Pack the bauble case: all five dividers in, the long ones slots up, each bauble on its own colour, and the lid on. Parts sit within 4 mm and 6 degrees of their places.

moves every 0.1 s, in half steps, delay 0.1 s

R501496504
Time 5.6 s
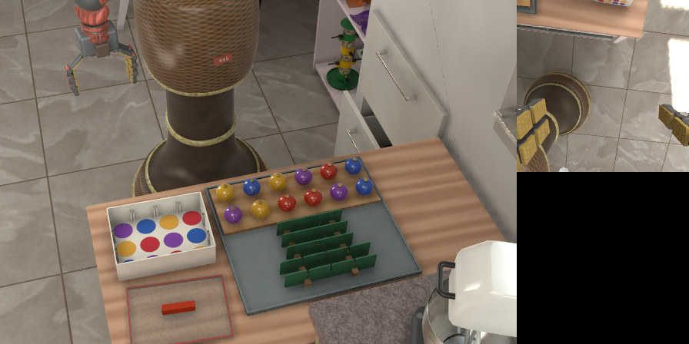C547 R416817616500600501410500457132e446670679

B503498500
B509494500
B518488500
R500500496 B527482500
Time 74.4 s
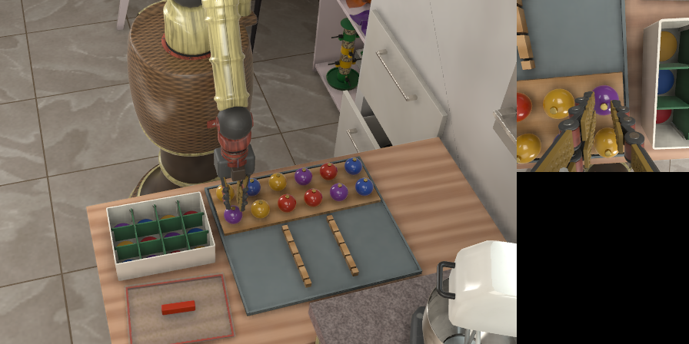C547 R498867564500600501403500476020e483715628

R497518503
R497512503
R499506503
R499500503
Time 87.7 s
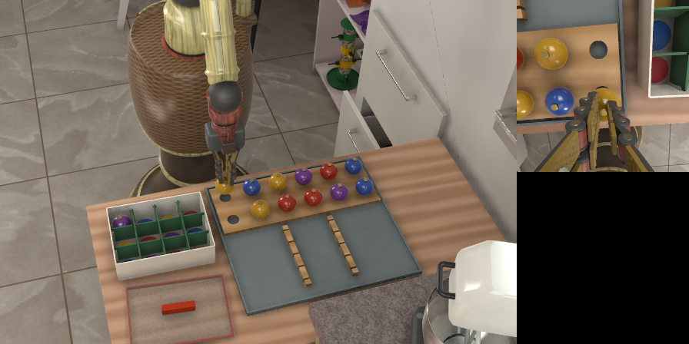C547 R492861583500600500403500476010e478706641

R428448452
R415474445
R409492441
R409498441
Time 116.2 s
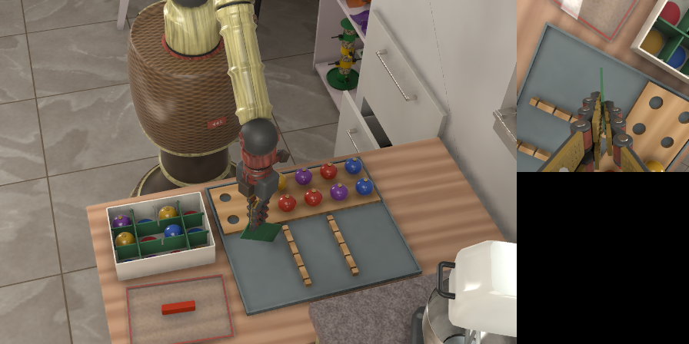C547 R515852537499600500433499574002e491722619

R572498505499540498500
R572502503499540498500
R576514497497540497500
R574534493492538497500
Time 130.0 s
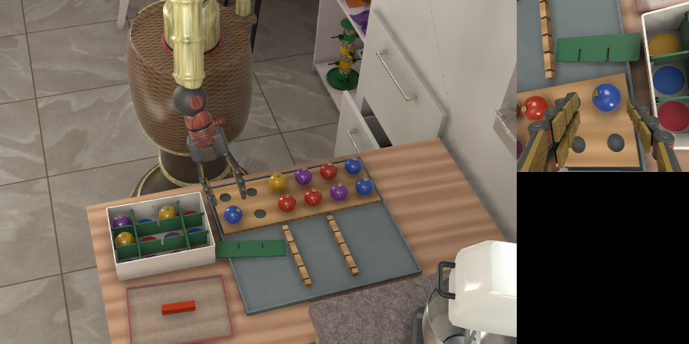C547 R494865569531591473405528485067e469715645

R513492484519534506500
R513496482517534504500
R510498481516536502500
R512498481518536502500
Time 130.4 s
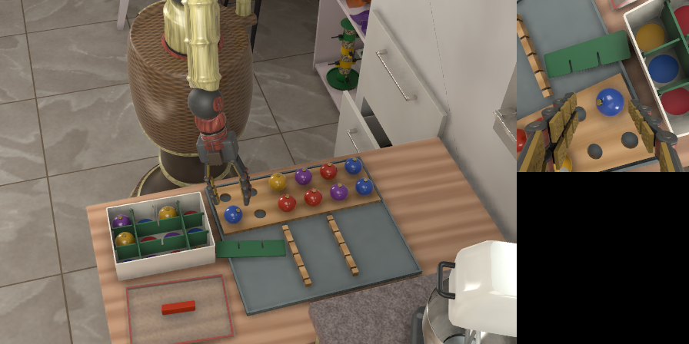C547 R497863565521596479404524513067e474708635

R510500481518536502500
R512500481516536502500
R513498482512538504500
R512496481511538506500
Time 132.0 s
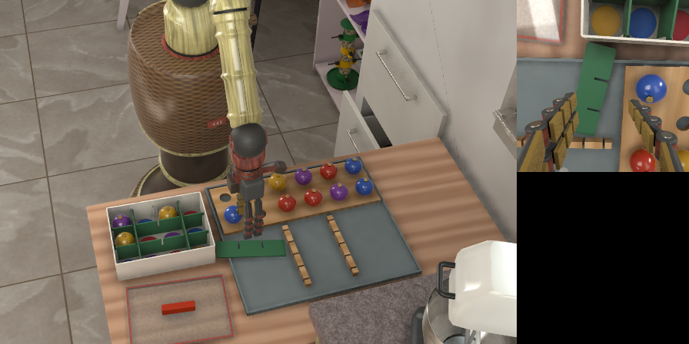C547 R507865547500600500469500595067e487718617

R510518481500534500500
R509528484498530501500
R505534492500518500500
R503528497
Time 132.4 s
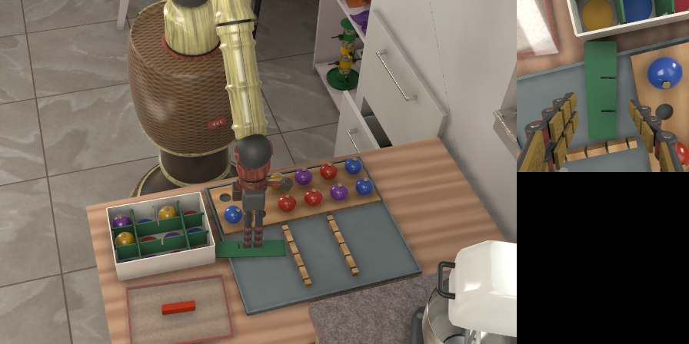C547 R509870543500600501493499600067e490725612

R498514501497502499500
hold
hold
hold
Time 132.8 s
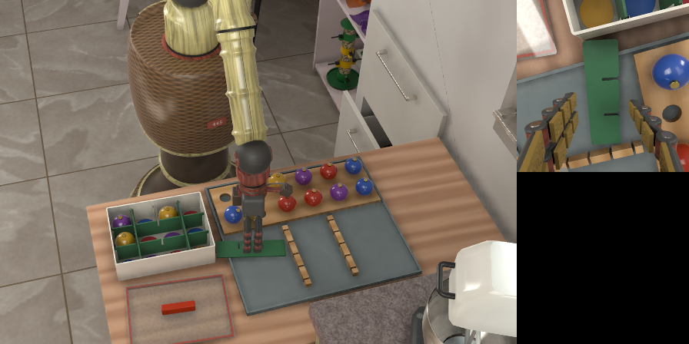C547 R509873543500600500494500600067e490726612

R501498502
hold
hold
R498498501
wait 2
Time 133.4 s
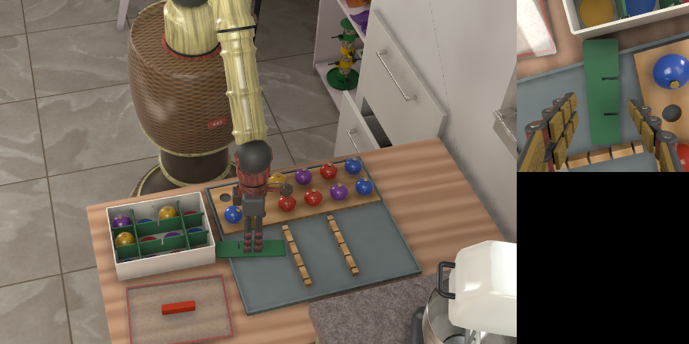C547 R509873542500600500494500600067e490726612

hold
R501504502
R501514502
R500530504502498499500
R500536504
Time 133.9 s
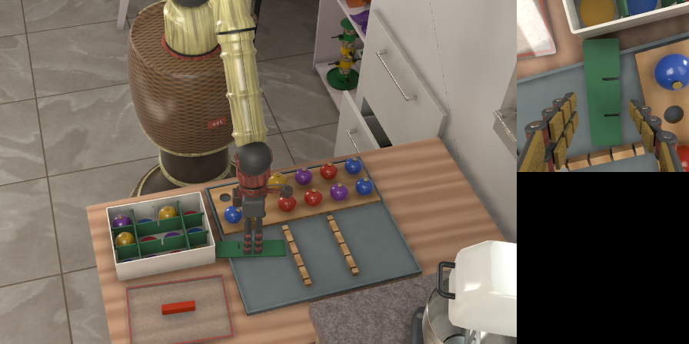C547 R509875542500600500494500600067e490728610

R500534504
R500520500498500501500
R499514503
R499510503
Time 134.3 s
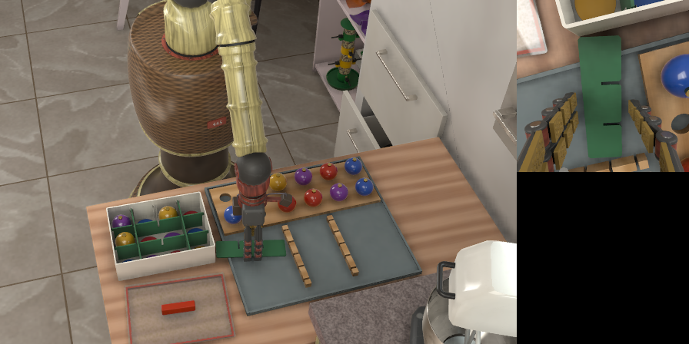C547 R509882543500600501493499600067e491732608

hold
R500498500
R500496500500500500476
hold
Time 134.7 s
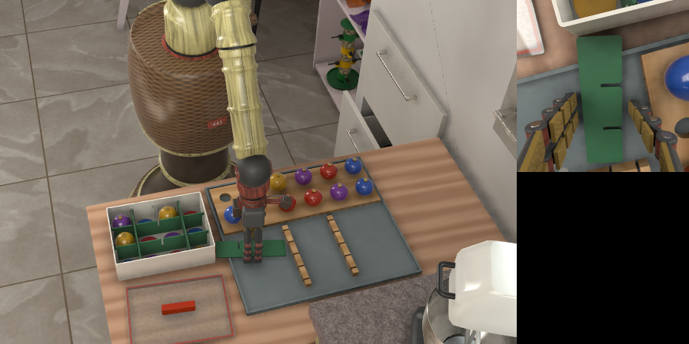C547 R509884543500600500493500600067e491733607

hold
hold
hold
hold
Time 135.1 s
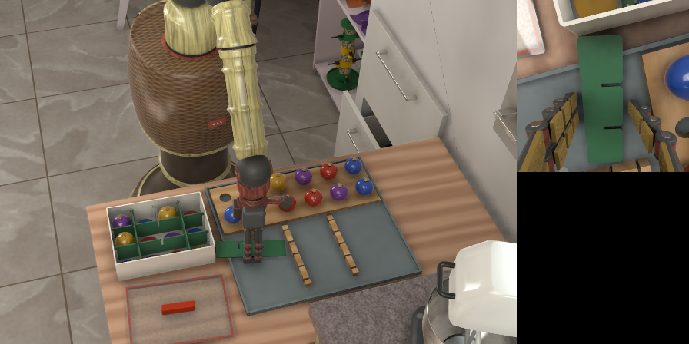C547 R509884542500600500493499600064e491733607

hold
hold
hold
R499498503500500500492
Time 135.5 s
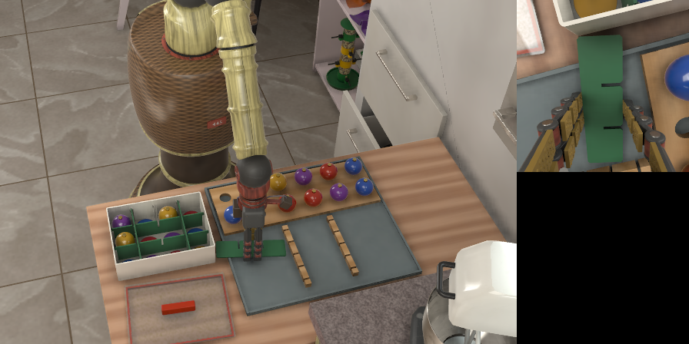C547 R509884543500600501493499600051e491733607

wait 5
R499486503
R499472503
R501456502
R503448501
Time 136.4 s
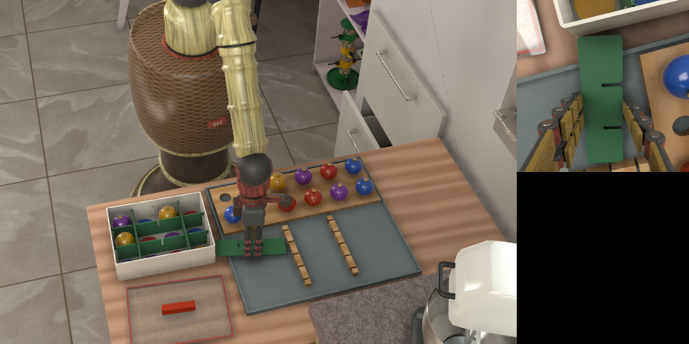C547 R509881543500600500493500600051e491731608

R505438502
R506434504500498500500
R501440508500490500500
R494450513502480499500
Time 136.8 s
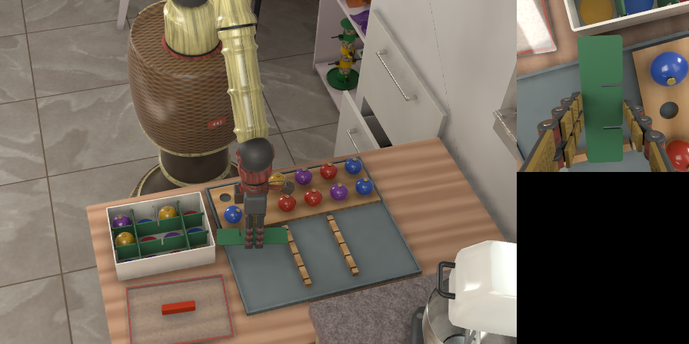C547 R510868543500600500492500600051e490722615

R489466517502470499500
R484482519500464500500
R480494520500460500500
R479496519500460500500
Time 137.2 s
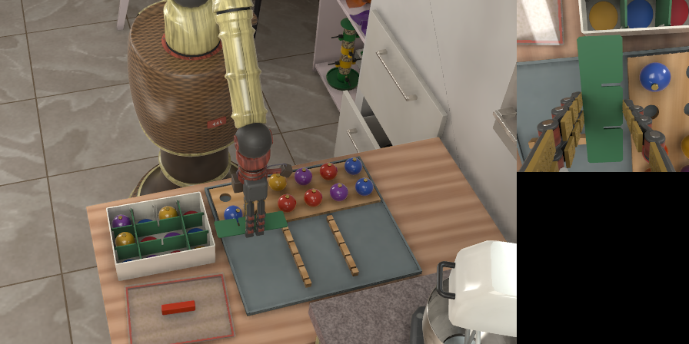C547 R508863547500600500469500595051e488718618

R479496519500462500500
R477496519500462500500
R478496521502462499500
R480496520502462499500
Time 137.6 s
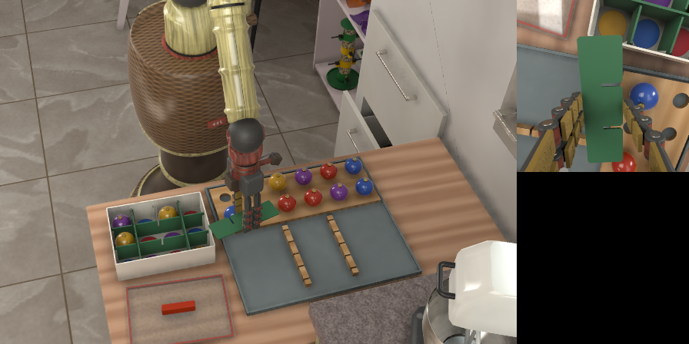C547 R504862550500600501444500583051e485716620

R482496520501462502500
R480498520501462502500
R480498520500462500500
R479496519500462500500
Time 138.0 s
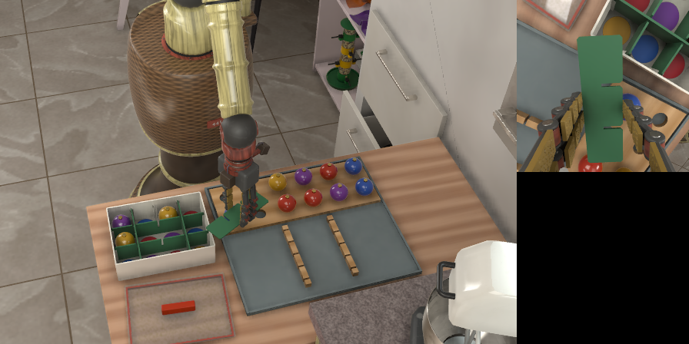C547 R500862554500600501425499566051e484714621

R479496519500460500500
R480496520500460500500
R480496520500462500500
R480498520501462502500
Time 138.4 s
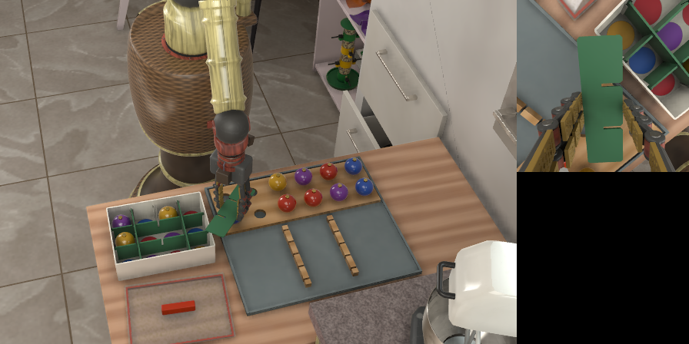C547 R496862558500600501408499539051e481712624

R480498520503462501500
R480496520502462499500
R480496520500462500500
R480496520500462500500
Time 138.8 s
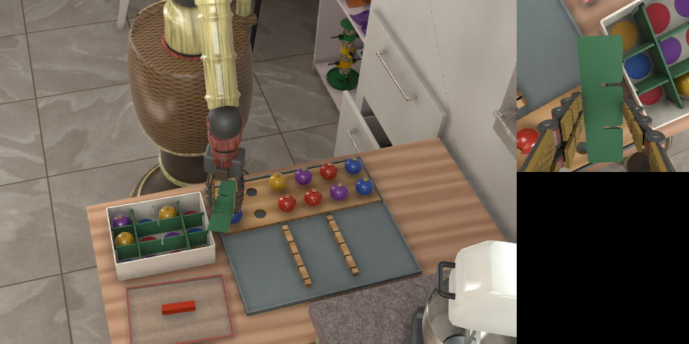C547 R491862562500600502401499511051e479710625

R481496518500462500500
R481496518500462500500
R480498520501462502500
R480498520501460502500
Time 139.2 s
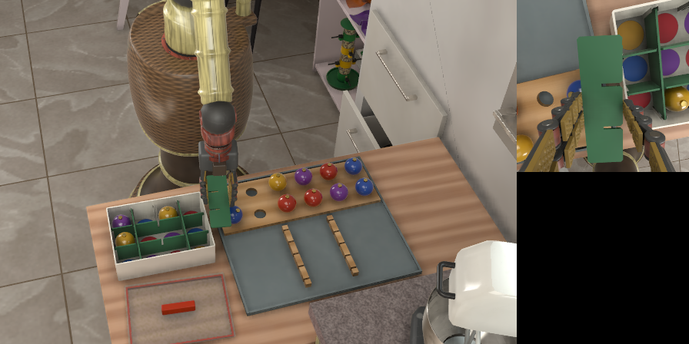C547 R487862566499600502401499483051e477709627

R480498520501460502500
R480496520500462500500
R480496520500462500500
R480496520500462500500
